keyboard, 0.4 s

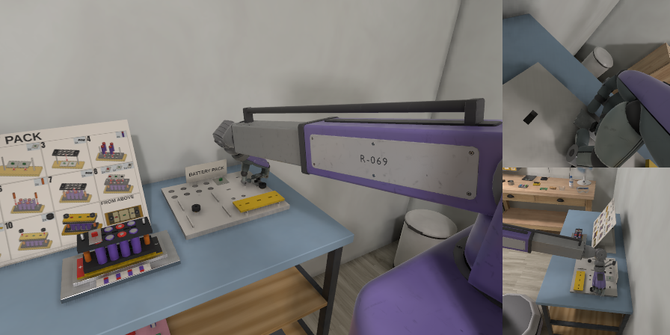R 13 487 922, 0 100 0, 83 0 55, 10, tips 18 27 104, 18 68 104, 6 36 87, -9 31 78, -18 32 71. Base. Camera 1317, 0 42 91, 100 0 0

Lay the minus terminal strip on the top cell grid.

> f1 w1 x4 thumb 1 4 1 index 1 -4 0
